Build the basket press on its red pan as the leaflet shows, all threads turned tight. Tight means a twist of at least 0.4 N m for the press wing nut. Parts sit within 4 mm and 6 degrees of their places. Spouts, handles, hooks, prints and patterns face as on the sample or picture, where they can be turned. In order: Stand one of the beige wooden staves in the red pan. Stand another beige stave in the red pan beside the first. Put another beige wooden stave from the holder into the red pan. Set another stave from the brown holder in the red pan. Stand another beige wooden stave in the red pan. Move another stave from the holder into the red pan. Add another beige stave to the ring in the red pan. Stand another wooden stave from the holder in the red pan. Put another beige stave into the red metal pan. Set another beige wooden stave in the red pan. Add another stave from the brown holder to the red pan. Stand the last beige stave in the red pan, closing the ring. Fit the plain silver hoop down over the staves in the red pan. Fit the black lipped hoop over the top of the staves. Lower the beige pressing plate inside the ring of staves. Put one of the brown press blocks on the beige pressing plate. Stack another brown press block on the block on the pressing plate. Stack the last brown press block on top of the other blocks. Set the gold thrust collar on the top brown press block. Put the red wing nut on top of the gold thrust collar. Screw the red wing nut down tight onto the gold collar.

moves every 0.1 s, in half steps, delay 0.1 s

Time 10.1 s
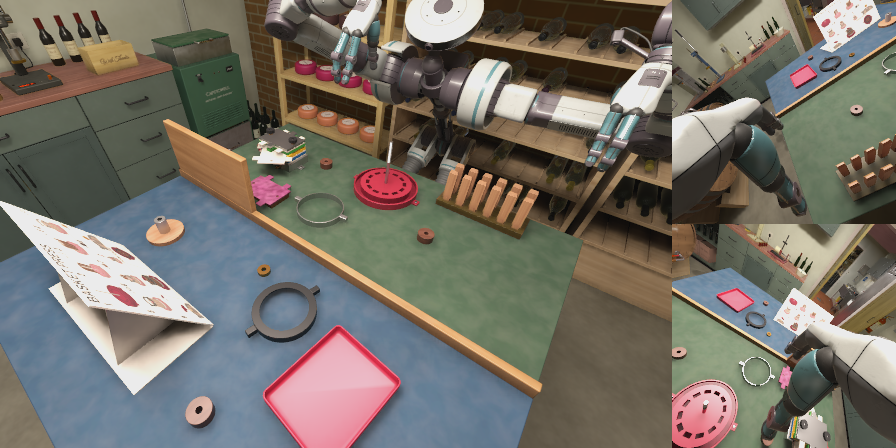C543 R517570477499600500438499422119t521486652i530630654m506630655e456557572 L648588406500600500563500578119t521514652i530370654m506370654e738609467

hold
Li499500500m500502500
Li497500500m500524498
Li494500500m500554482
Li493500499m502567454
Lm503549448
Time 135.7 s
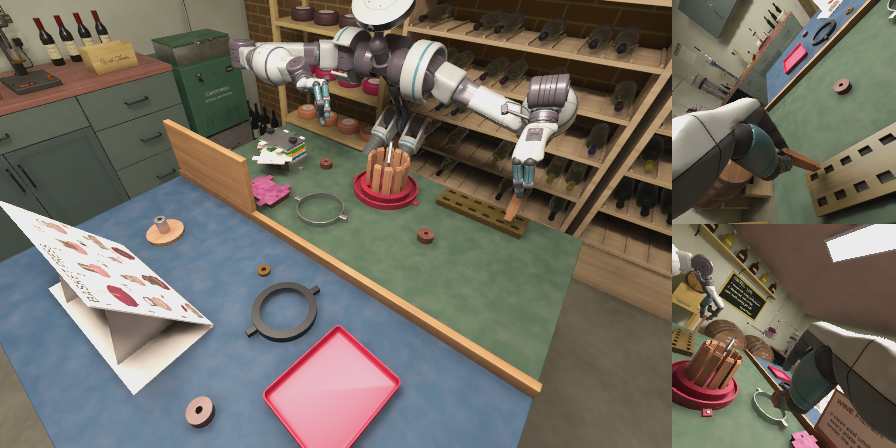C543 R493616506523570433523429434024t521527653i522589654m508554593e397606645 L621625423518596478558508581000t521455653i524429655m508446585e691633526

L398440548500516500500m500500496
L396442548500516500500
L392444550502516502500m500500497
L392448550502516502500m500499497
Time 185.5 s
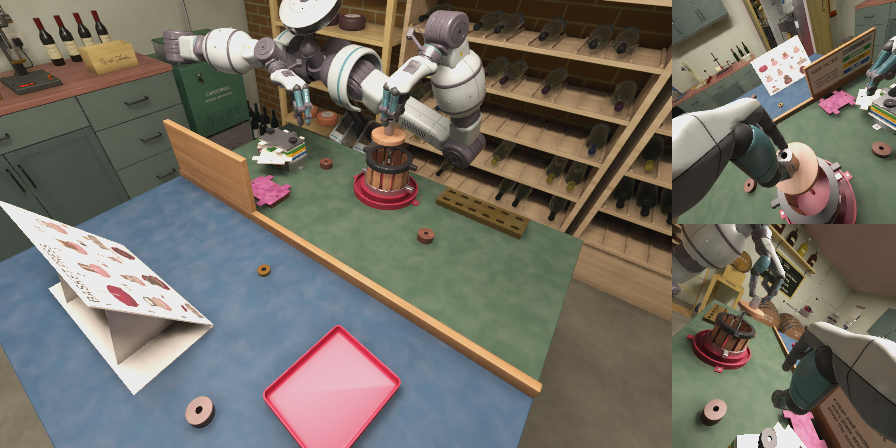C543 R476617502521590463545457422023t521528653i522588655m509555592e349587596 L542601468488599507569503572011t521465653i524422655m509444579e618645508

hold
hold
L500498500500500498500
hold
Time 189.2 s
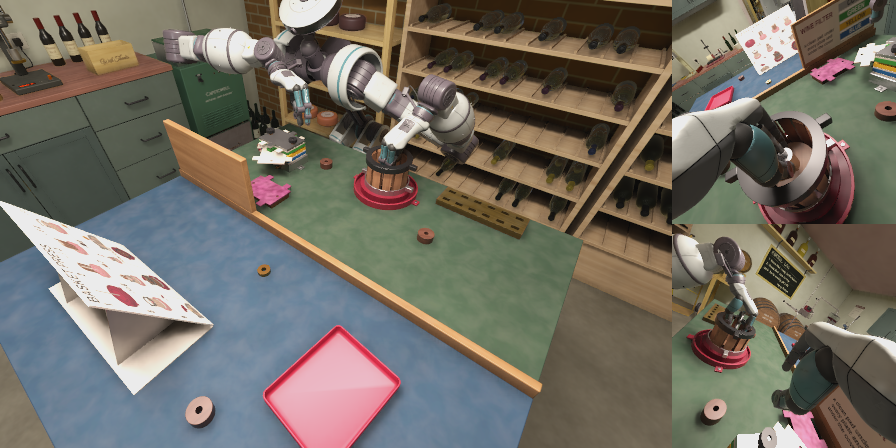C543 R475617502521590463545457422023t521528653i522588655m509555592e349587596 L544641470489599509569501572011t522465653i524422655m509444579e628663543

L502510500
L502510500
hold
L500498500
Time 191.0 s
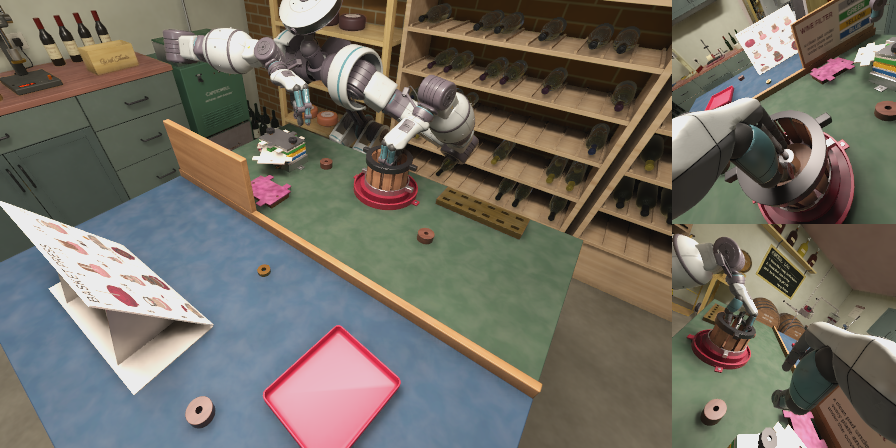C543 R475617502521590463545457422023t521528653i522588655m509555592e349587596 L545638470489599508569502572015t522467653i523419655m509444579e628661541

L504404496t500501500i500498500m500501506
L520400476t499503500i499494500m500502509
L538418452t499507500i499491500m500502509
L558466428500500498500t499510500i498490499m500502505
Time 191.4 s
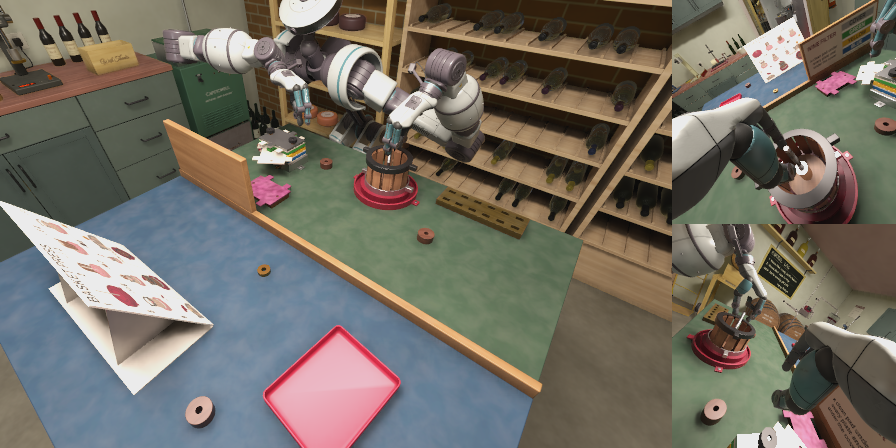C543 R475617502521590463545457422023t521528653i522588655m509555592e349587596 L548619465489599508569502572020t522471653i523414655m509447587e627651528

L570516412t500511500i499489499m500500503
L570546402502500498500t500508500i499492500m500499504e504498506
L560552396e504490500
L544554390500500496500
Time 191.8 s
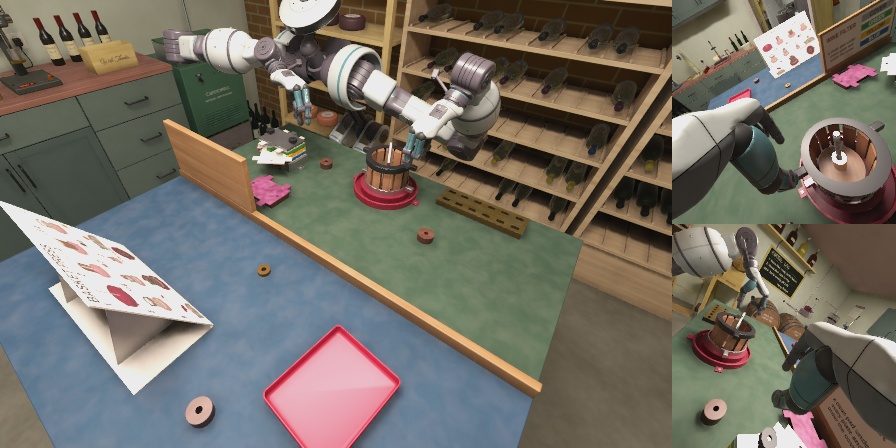C543 R476617502521590463545457422023t521528653i522588655m509555592e349587596 L562624446489599510570500572036t522481653i521403655m509446592e628649526

L530556384
L516554380
L506556382498498498500
L502564402
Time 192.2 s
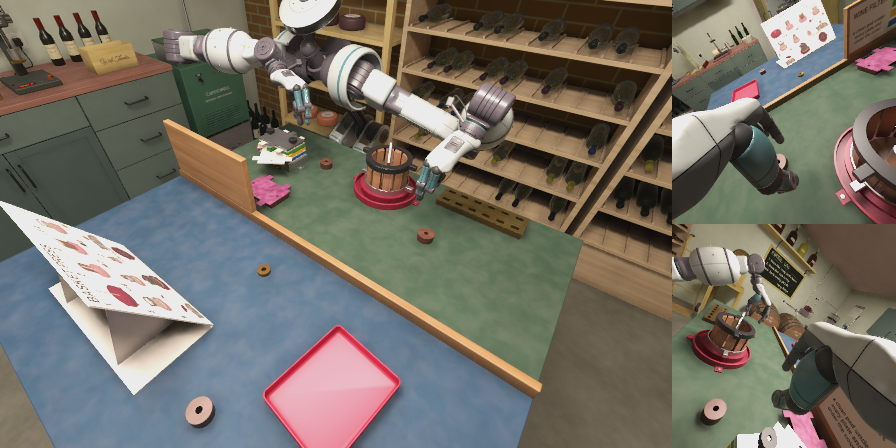C543 R475617502521590463545457422023t521528653i522588655m509555592e349587596 L566635422490599511569499572037t522482653i521403655m509446593e625643519

L500574426
L502570458
L500554482496500498500
L500530496e506504512
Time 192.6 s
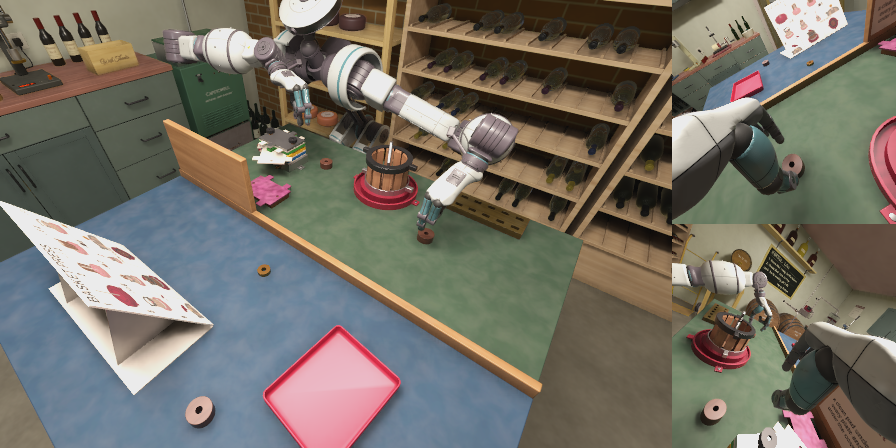C543 R475617502521590463545457422023t521528653i522588655m509555592e349587596 L566648411491599510569499572037t522482653i521403655m509446593e624643517

L500512500
hold
hold
L500514498500498500500
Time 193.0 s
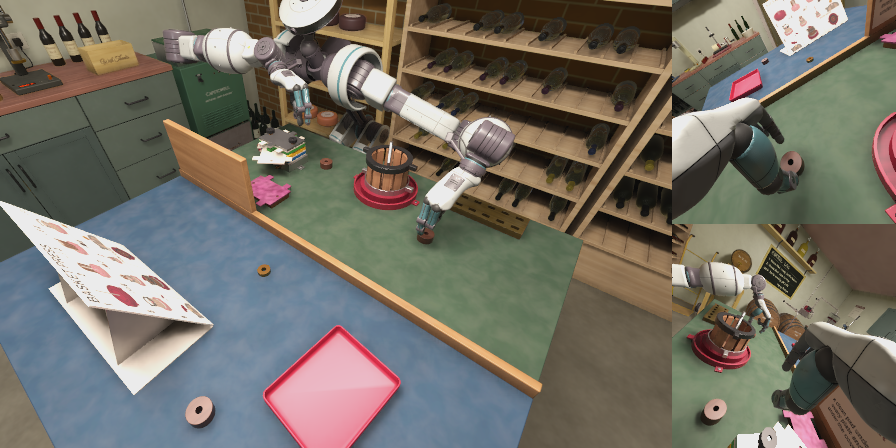C543 R475617502521590463545457422023t521528653i522588655m509555592e349587596 L566649411492599509569499572037t522482653i521403655m509446593e625643518

L502528496
L502536498
L502536500t500497500i500502500
L500534500t500493500i501505500
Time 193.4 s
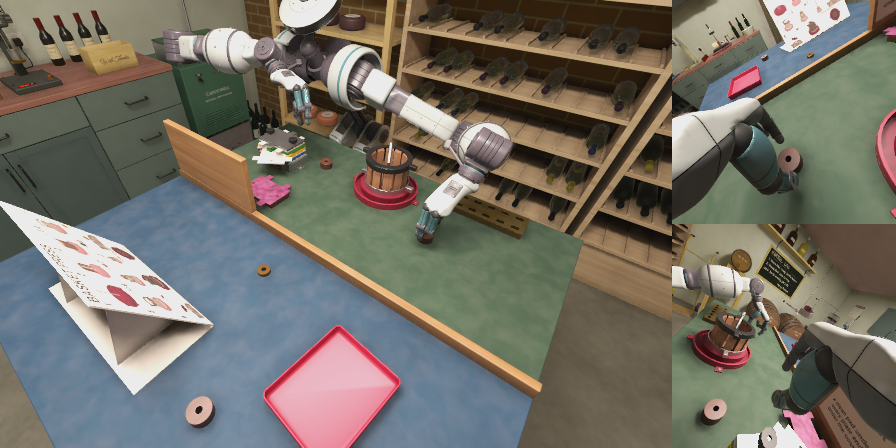C543 R475617502521590463545457422023t521528653i522588655m509555592e349587596 L567655411491599509569499573037t522481653i521403655m509446593e625645520

L500528500t500494500i501505500
L500516500t500496500i501506500
L500506500t500497500i500506500
Lt500497500i500506500
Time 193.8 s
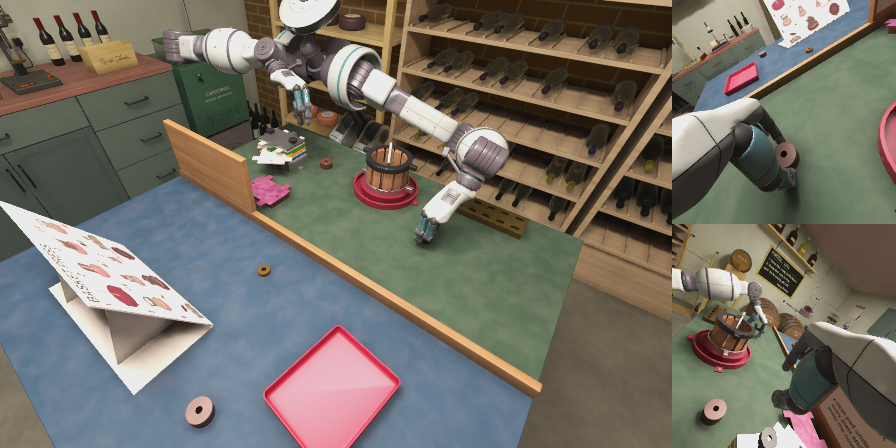C543 R475617502521590463545457422023t521528653i522588655m509555592e349587596 L567659411491599509569499573027t522475653i522410655m509446593e626646521

Lt500496500i500506500
Lt500497499i500504499
Lt500492498i501508498m500500497
Lt501487498i502513497m500501496
Lt501486498i502513497
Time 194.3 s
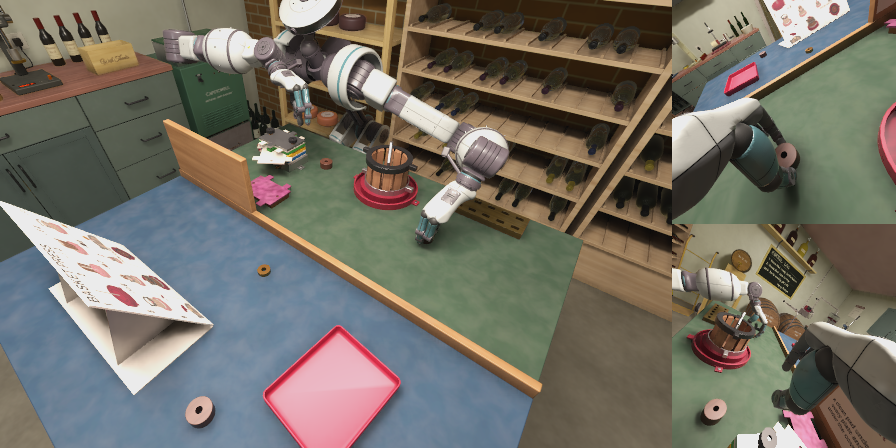C543 R475617502521590463545457422023t521528653i522588655m509555592e349587596 L567659411491599509569499573024t522474653i522413655m509446590e625646521

Lt501486498i502514498m500500496
L500498500i502514497m500500496
L500480502m500500496
L498458506m500500496
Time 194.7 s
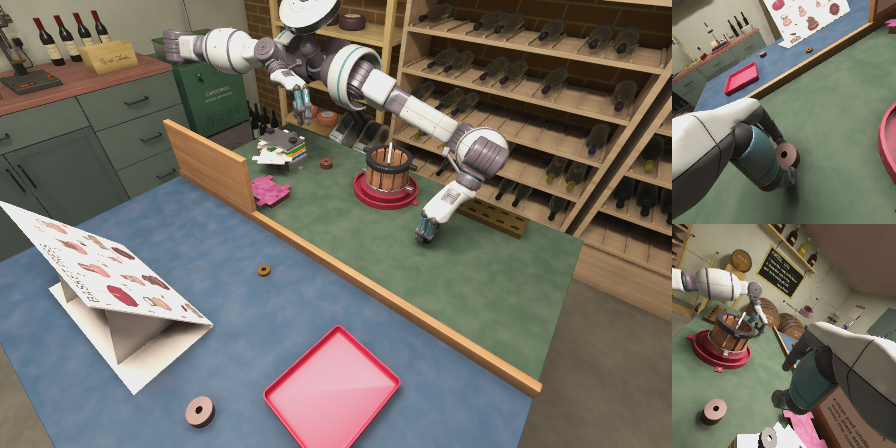C543 R475617502521590463545457422023t521528653i522588655m509555592e349587596 L567658411491599509568499573024t522474653i522413655m509447585e625646521

L492432520
L484414536t501486497m500500496
L476404558e504486498
L470406574e506488504
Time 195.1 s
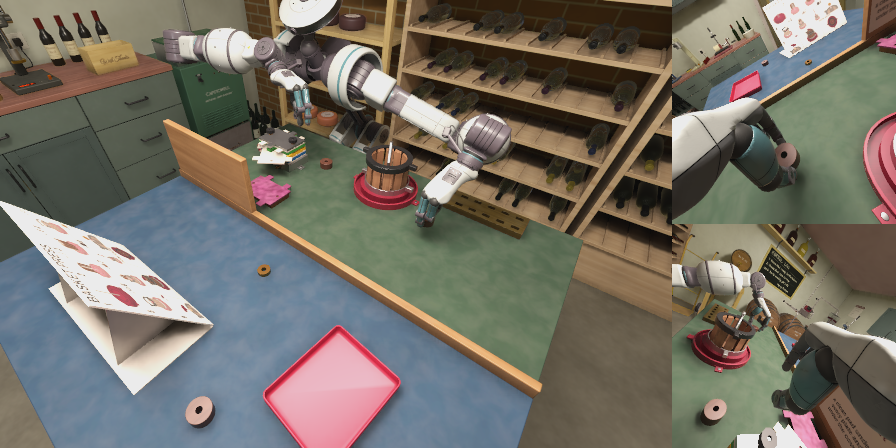C543 R475617502521590463545457422023t521528653i522588655m509555592e349587596 L564642418491599509569500573024t522474653i522413655m509447581e625644519

L468412584m500498498
L466414588
L464422594
L462430598
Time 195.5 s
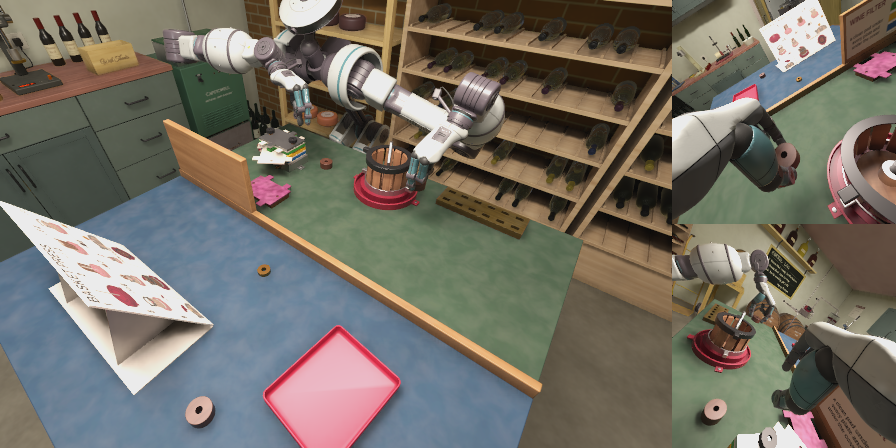C543 R475617502521590463545457422023t521528653i522588655m509555592e349587596 L557624436492599508568500573025t522474653i522413655m509445579e626644520

L460442604
L458450608e502498502
L460462604e504500506
L462472596e502500504
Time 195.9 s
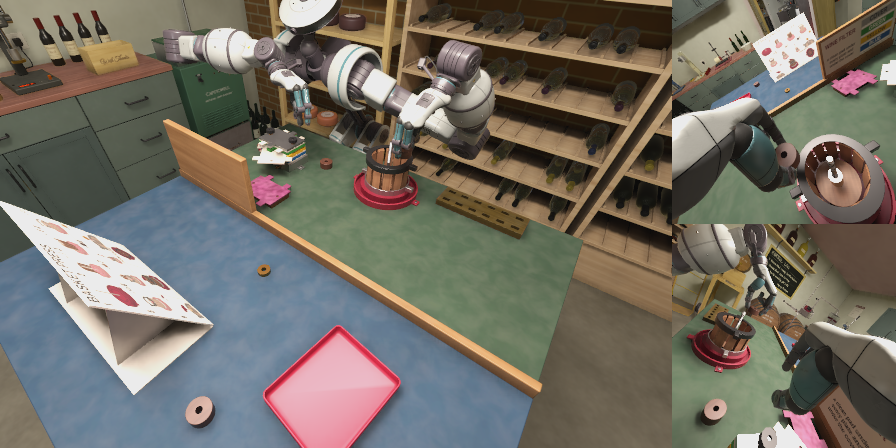C543 R475617502521590463545457422023t521528653i522588655m509555592e349587596 L549614458492599508569499573025t522474653i522413655m509445579e626644521

L470482576e508494510
L480488552e514484514
L490494528e512484512
L496498510
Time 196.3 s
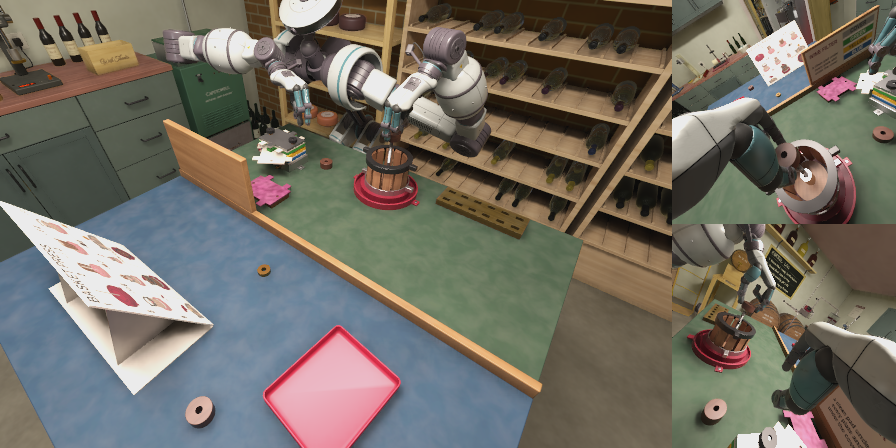C543 R475617502521590463545457422023t521528653i522588655m509555592e349587596 L544611469492599509569499573025t522474653i522413655m509445579e628643523

hold
hold
hold
hold
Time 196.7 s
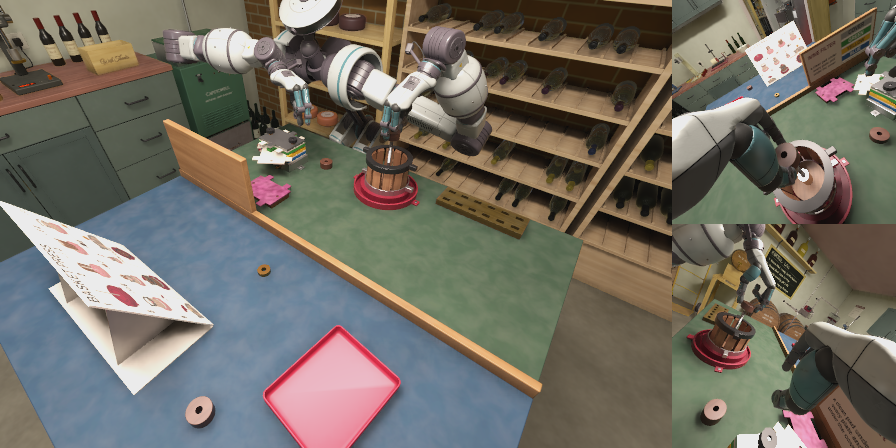C543 R475617502521590463545457422023t521528653i522588655m509555592e349587596 L544611470492599510569499573025t522474653i522413655m509445579e628642523

L500502500
L500506500498500498500
L500510500498500496500
L500512500
L502512500
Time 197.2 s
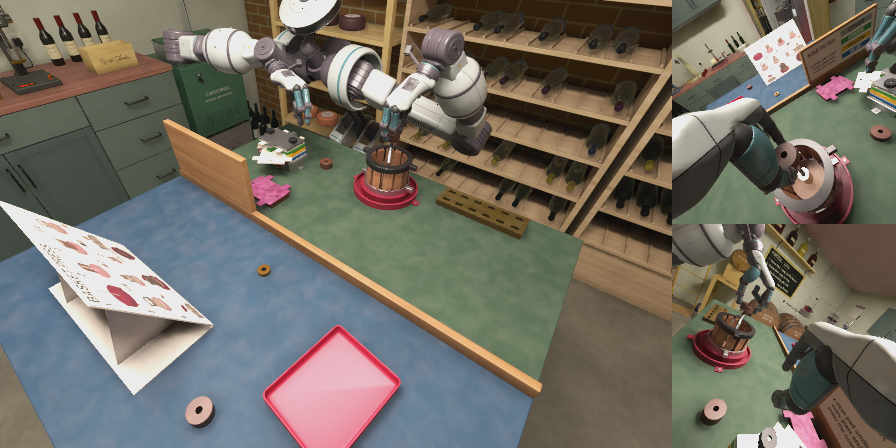C543 R475617502521590463545457422023t521528653i522588655m509555592e349587596 L544613470494599509569498573025t522474653i522413655m509445579e629642524

L502512500
L500512500
L500510500
L500506500
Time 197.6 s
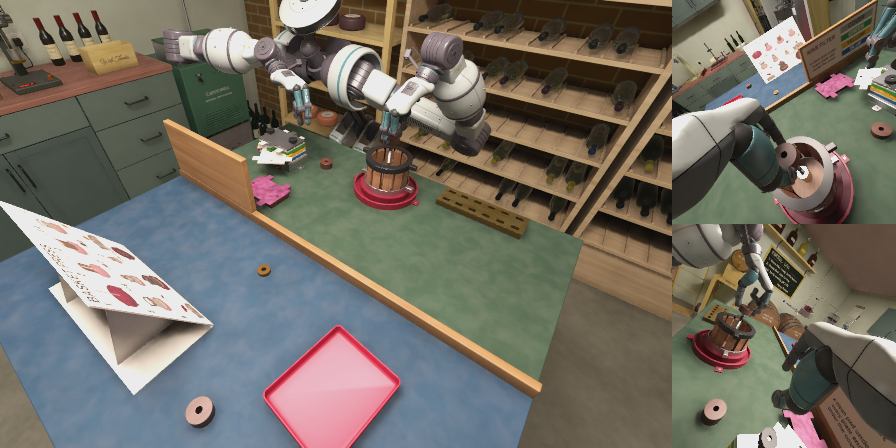C543 R475617502521590463545457422023t521528653i522588655m509555592e349587596 L544615470494599509569498573025t522474653i522413655m509445579e629644526

hold
hold
L500518500
L500538500
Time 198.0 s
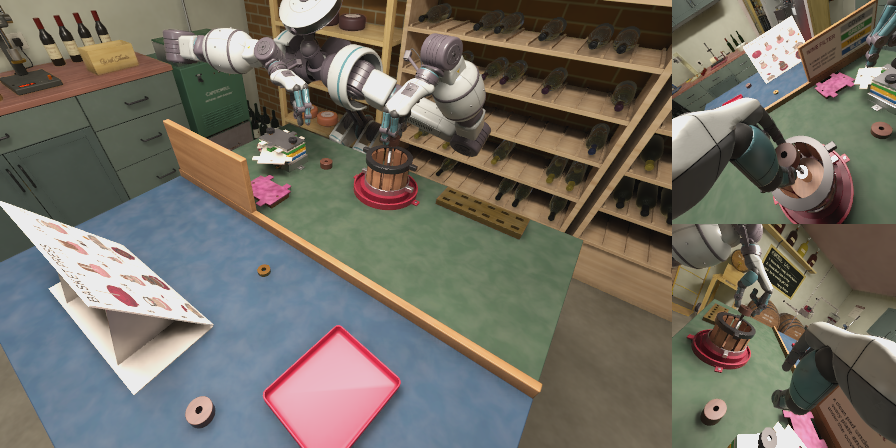C543 R475617502521590463545457422023t521528653i522588655m509555592e349587596 L544616470494599509569498573025t522474653i522413655m509445579e629645527

L500552500
L500554500
L500556500
L500556500
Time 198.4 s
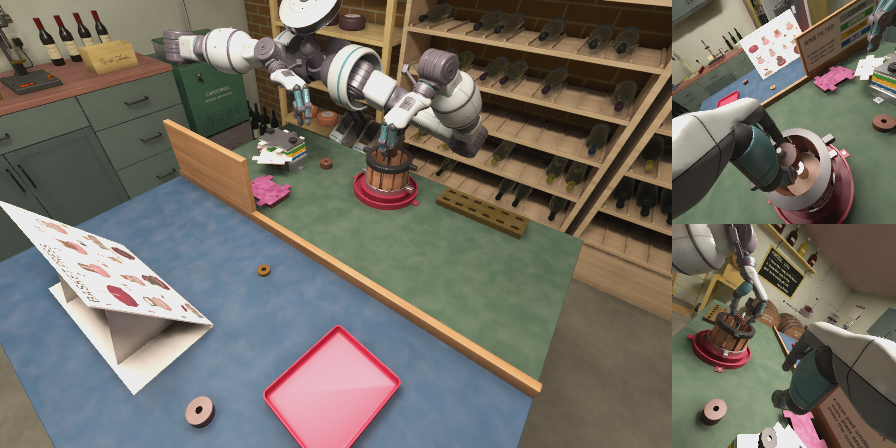C543 R475617502521590463545457422023t521528653i522588655m509555592e349587596 L544626470494599509569498573025t522474653i522413655m509445579e630649532

L500550500
L500544500
L500532500
L500520502
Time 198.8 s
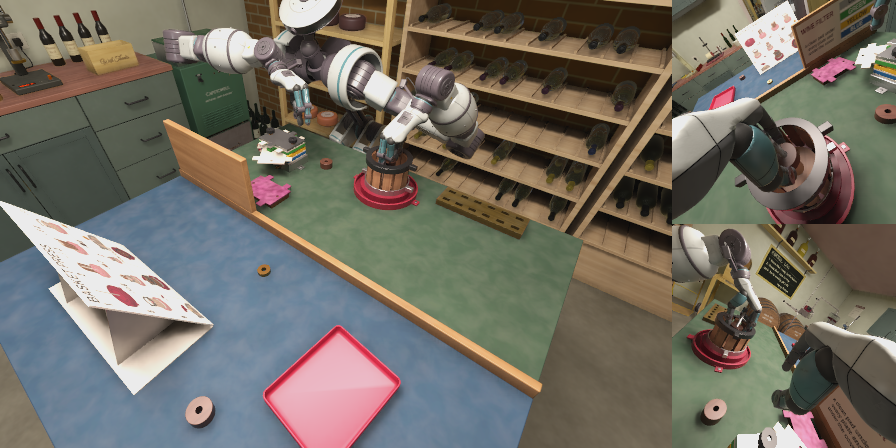C543 R475617502521590463545457422023t521528653i522588655m509555592e349587596 L544637470494599509569498573025t522474653i522413655m509445579e631656539

L500508500
hold
hold
R508514500506500502500t500497500i499503500 L500500500t500493499i501507499
R518532502514500504500t500493500i499507500 Lt500499500i500501500
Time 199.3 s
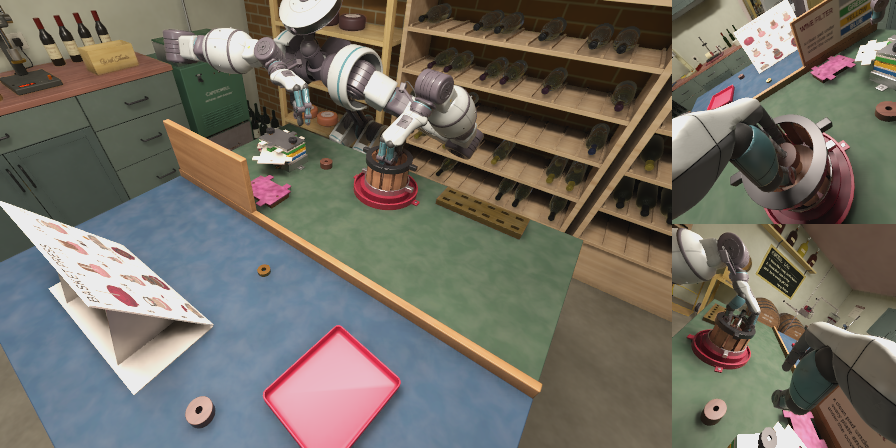C543 R475617502521590463545457422023t521528653i522588655m509555592e350587595 L544638470493599509569498573025t522474653i522413655m509445579e631656540

R532552504522502506500t500491500i499509500 Lt500501500i500499500
R542568506528502506500e536486448
R550582506534502508500e548486434 Lt500501500i500499500e500498500
R552588506536502508500e558490428 L500496500t500501500
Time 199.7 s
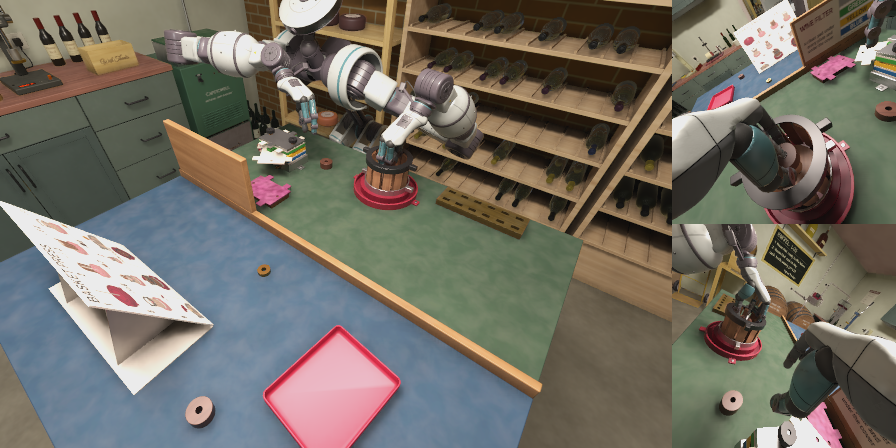C543 R482629504517596479546473415036t521519653i521597655m509555592e357585585 L544638470494599509569498573028t522476653i522411655m509445579e631656540

R550586506536502508500 L500478500t500502500i500498500
R542572504530502508500 L500454500
R532554504522500506500 L500420500m500500501
R520536504514500504500 L496396502500502502500t500498500i500502500m500501514e492446434
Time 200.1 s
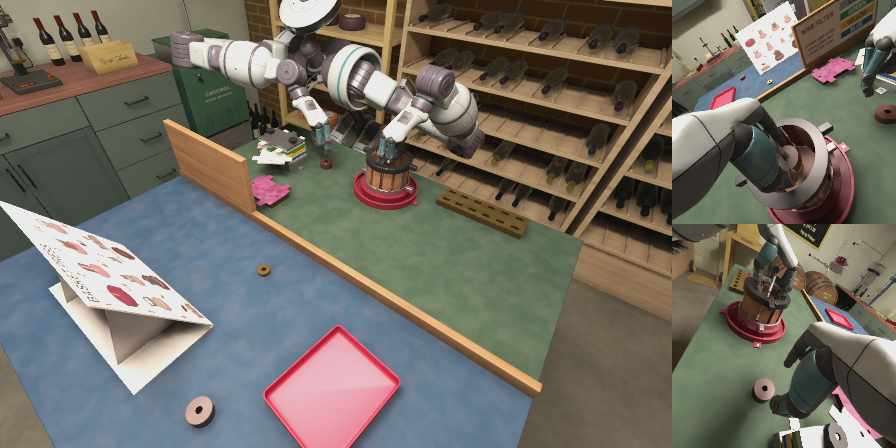C543 R492646506511599502546496411037t521519653i521597655m509555592e367586572 L544631470493599509569498573030t522477653i522409655m509445579e630652534

R508516502508500502500 L476382504494514508500t500498500i500501500e486444426
L454390508488526514500t500494499i500505499m500500509e480456430
R500500500 L432420514480540524500t500499500i500501500m499499503e478484452
L416454516476552530500e482510474
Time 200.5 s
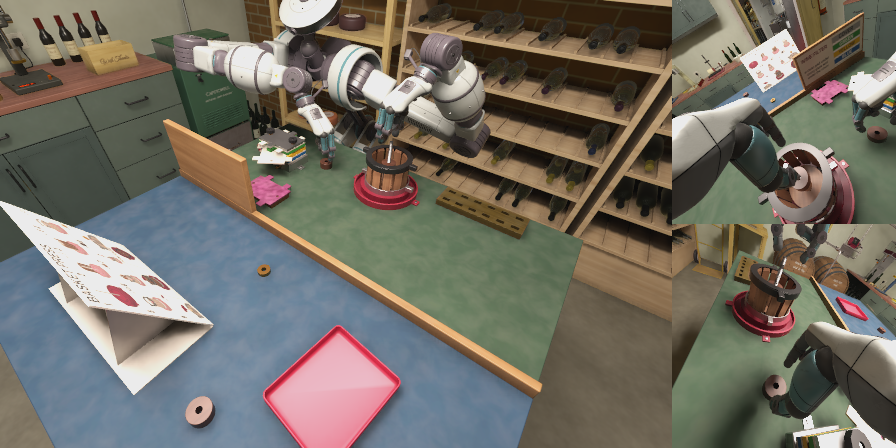C543 R493649506510599507546502411037t521519653i521597655m509555592e369586570 L538609471487599504577507563025t522474653i522412654m509446592e627643521

L408478514476556536500t500496500i500505500m500500499
L406486512480556538500t500500501i499500500m500500501
L406488512484556542500t500499500i500501500
L406488512486558544500i500497500
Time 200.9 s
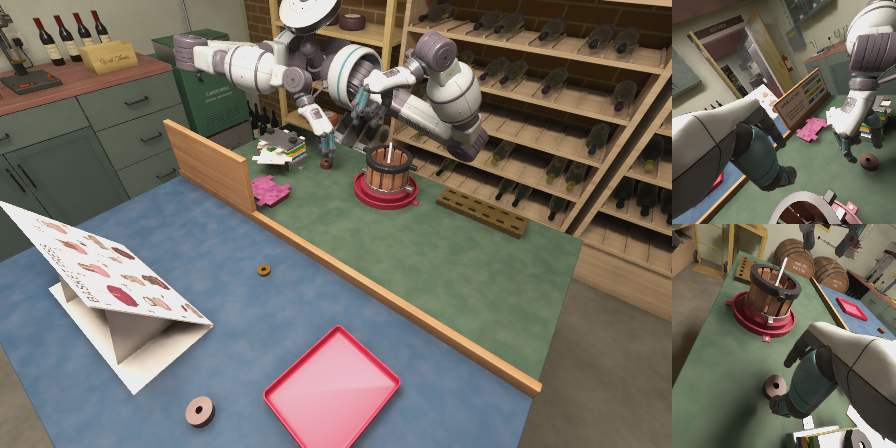C543 R493649506510599507546502411037t521519653i521597655m509555592e369586570 L518603474464593498590535527023t522473653i522414655m509446592e623648517

L410490510490554542500t500499500
L418492508494548538500
L436494504496538530500
L456496504496526522500
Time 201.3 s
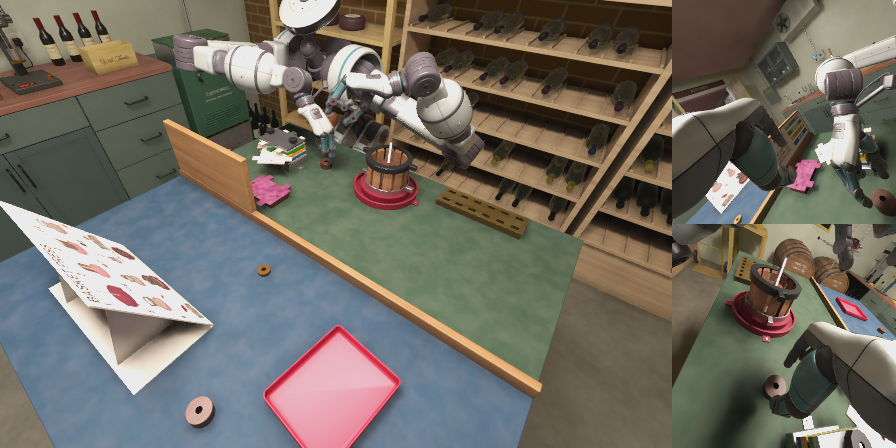C543 R493649506510599507546501411037t521519653i521597655m509555592e369586570 L500600476441581509580559492023t522472653i523412655m508445593e618649511

L478498502498512512500
L494500502500504506500e502498502
Le502500504
hold
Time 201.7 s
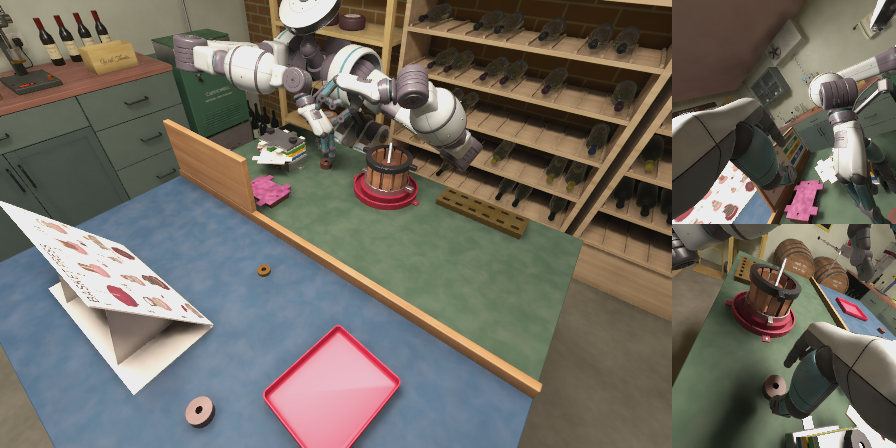C543 R493649506510599507546501411037t521519653i521597655m509555592e369586570 L496599477436576513575565485023t522472653i523412655m508445593e617649510

hold
R500514500
R500526500500502498500
R500534500
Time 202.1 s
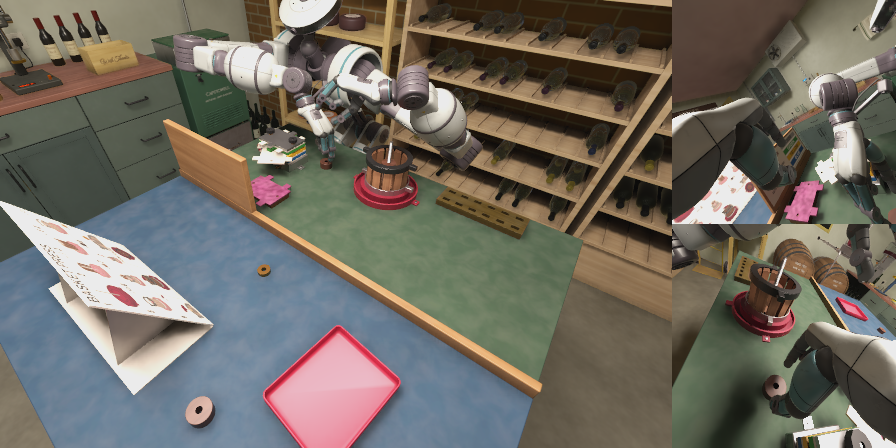C543 R493650506510599507546501411037t521519653i521597655m509555592e369587570 L496599477436576513574565485023t522472653i523412655m508445593e617650510

R500534500t500503500i500498500e500518496
R500532500t500506500i500494500e502510496
R500528500e502512496 L500500500
R500518500t500504500i501494500
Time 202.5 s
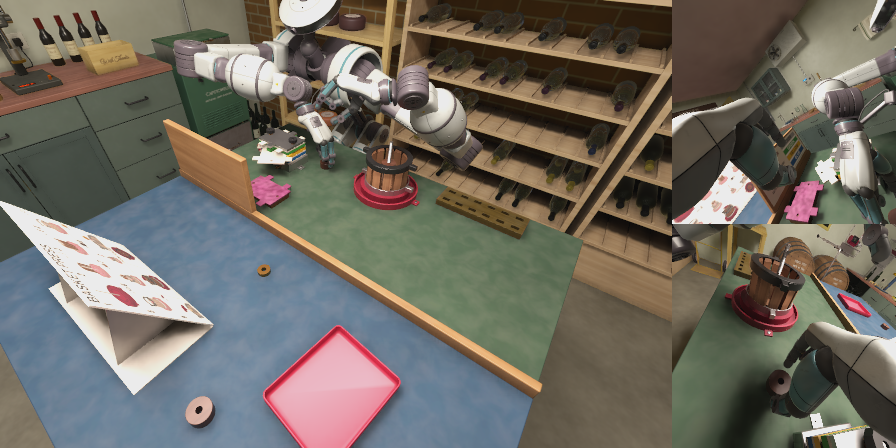C543 R493658506511599507545501411031t521523653i521594655m509555592e368591569 L496599477436576513574565485023t522472653i523412655m508445593e617650510

Rt500503500i501494500
Rt500503500i501494500
Rt500503500i500494500
Rt500502500i500496499
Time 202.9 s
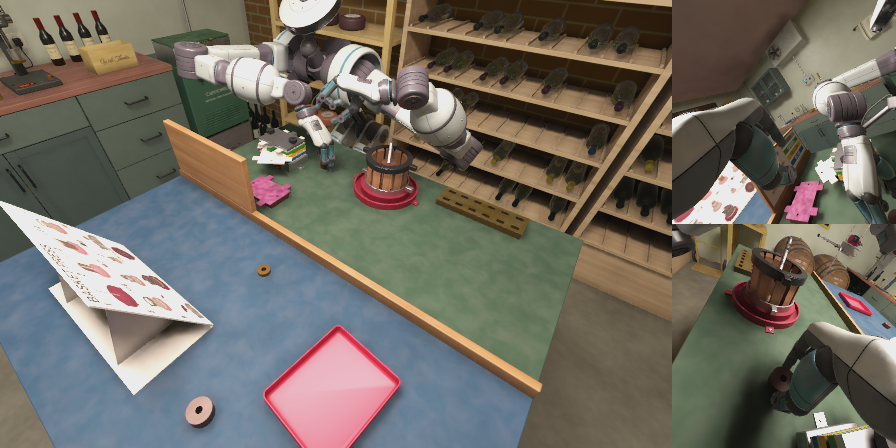C543 R493659506511599507545501411026t521525653i522588655m509555592e368592569 L496599477436576513574565485023t522472653i523412655m508445593e617649510

Rt501507499i501492498m500500498
R502500500t501513498i502488497m500499496
Rt502515497i502487497
Rt501515497i502486497m500500496
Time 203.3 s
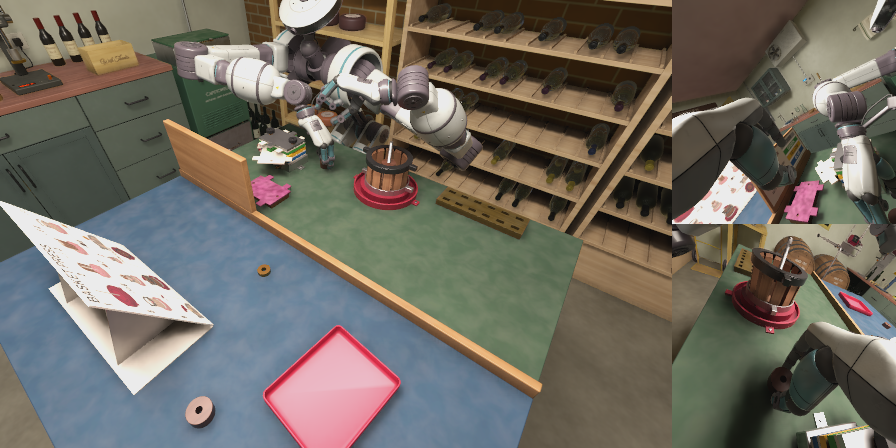C543 R493659506511599507545501411024t521526653i523586655m509554590e369592569 L496599476436576513574565485023t522472653i523412655m508445593e617650510

Rm500500496
Rm500500496
Rm500500496
R498488502
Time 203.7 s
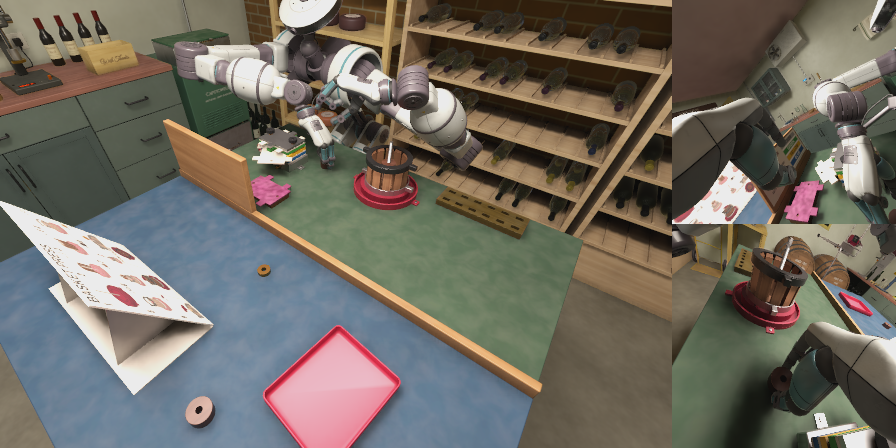C543 R494659506511599507545501411023t521526653i523586655m509554585e369592569 L496599476436576513574565485023t522472653i523412655m508445593e617650510

R498470504m500500496
R492446512500498500500
R482426526500494500500m500501497e482454532 Le500500500
R474410538500492500500e474446546
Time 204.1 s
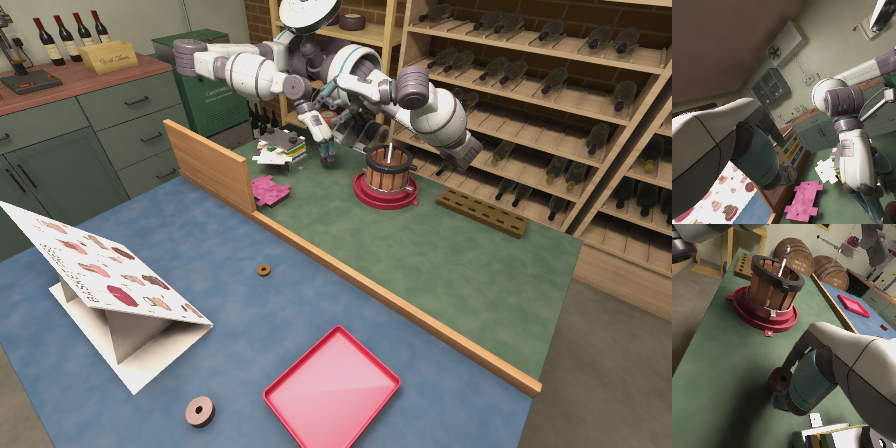C543 R492651508511599507546501411023t521526653i523586655m509554581e366586572 L496599476436576513574565485023t522472653i523412655m508445593e617650510

R470398546500492500500e470446554
R468394550502492500500e470452556
R468392548502492500500e474452556
R470398546502492500500e476458554
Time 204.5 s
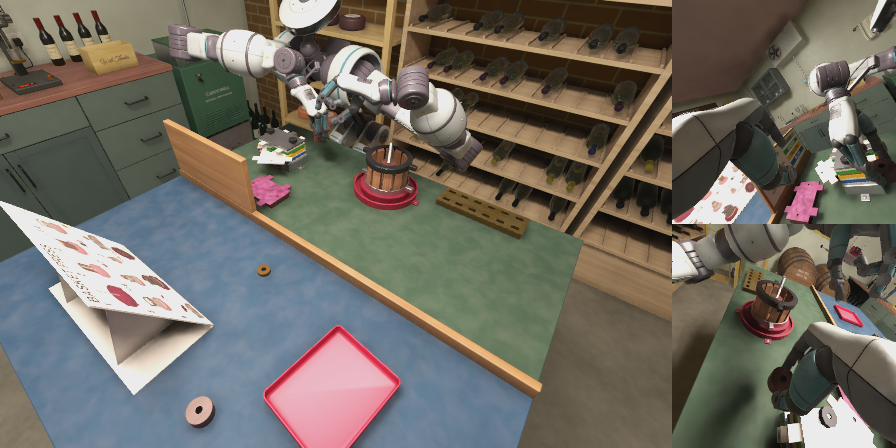C543 R486631517510599507551501414024t521526653i523586655m509555580e360576584 L496599476436576513574565485023t522472653i523412655m508445593e617650510

R474408542502492500500e476466550
R478424534502494500500
R484444524502496500500
R490468514502496500500
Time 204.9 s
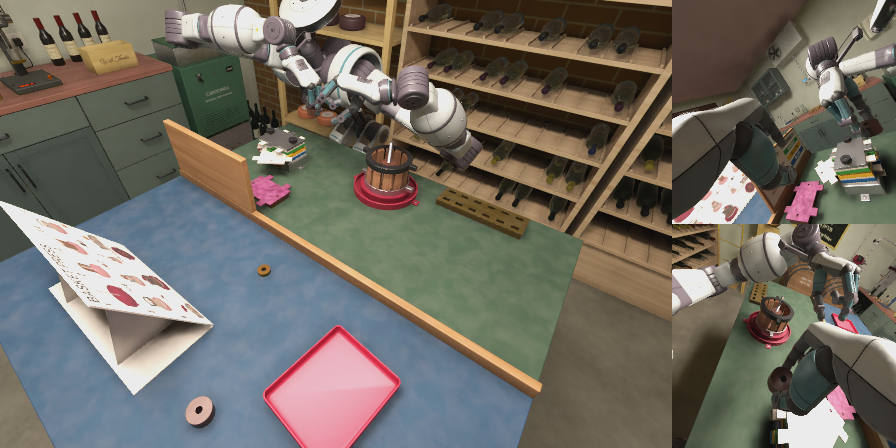C543 R481613525510599507555500416024t521526653i523586655m509555580e357570592 L496599477436576513574565485023t522472653i523412655m508445593e617650510

R496486506
hold
hold
hold
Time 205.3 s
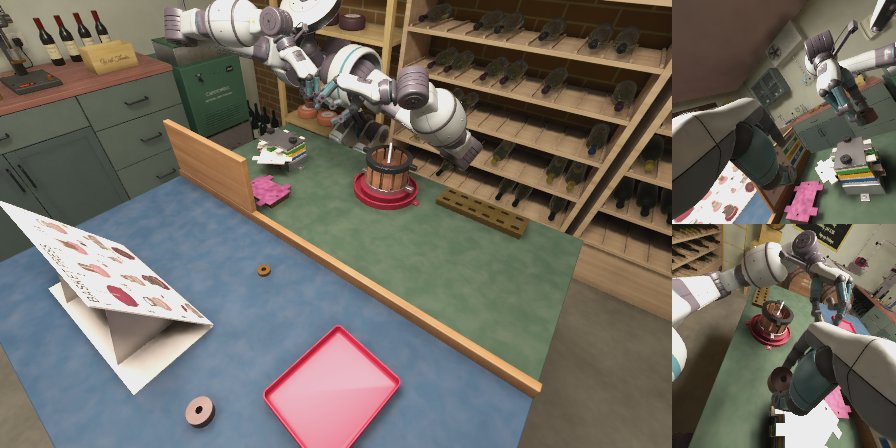C543 R480610527510599508556501417024t521526653i523586655m509555580e356570593 L496599476436576513574565485023t522472653i523412655m508445593e617650510

B500501500
B499503499
B499506499
B498510498
B498514498
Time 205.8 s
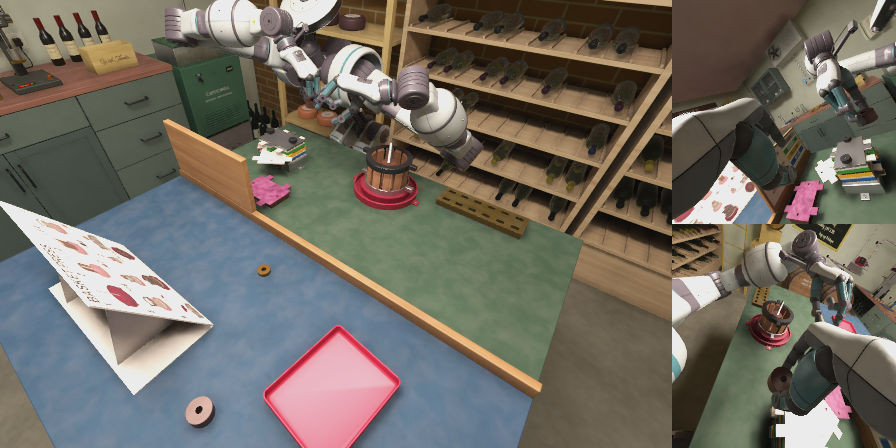C543 R481610526510599508556501417024t521526653i523586655m509555580e358570592 L496599476436576513574565485023t522472653i523412655m508445593e619649508

B497517497
B496520497
B496523496
B495526496
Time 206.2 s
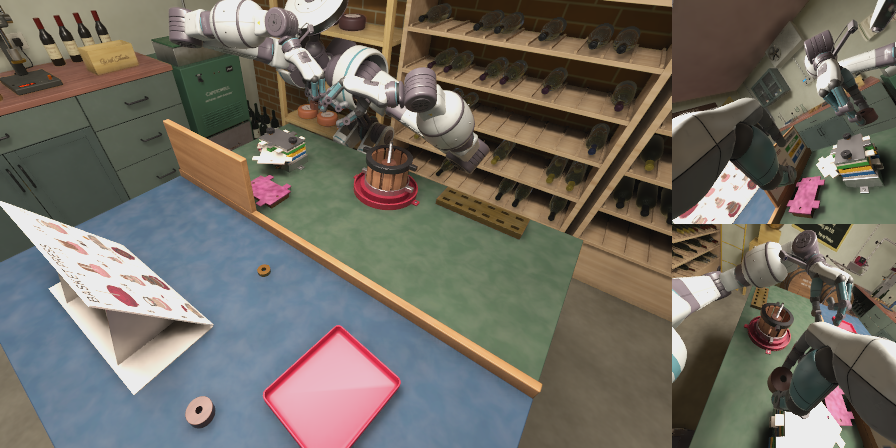C543 R486610522510599508555501417024t521526653i523586655m509555580e364570589 L501599471436576514574565485023t522472653i523412655m508445593e624649503

B495529495
B494531495
Rt502514497m500501499 B494533494
B494535494
